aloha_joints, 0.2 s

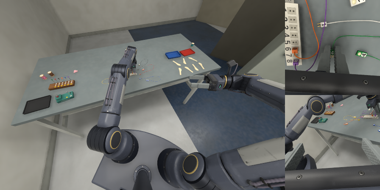R joints 17 23 6 96 52 84 86, 451 -125 1141, -3 97 -23, 90 -7 -42, 110. L joints 6 74 -20 23 -8 69 119, 722 359 869, 15 16 -98, 78 59 22, 7. Torso joints 519. Camera 41 22 1521, 53 17 -83, 31 -95 0
[0.106, 1.298, -0.353, 0.398, -0.140, 1.212, 2.070, 0.07, 0.304, 0.397, 0.107, 1.667, 0.910, 1.474, 1.507, 1.00, 0.519]

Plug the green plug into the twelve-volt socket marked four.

[0.103, 1.303, -0.364, 0.396, -0.131, 1.213, 2.161, 0.13, 0.304, 0.397, 0.107, 1.667, 0.910, 1.474, 1.507, 1.00, 0.519]
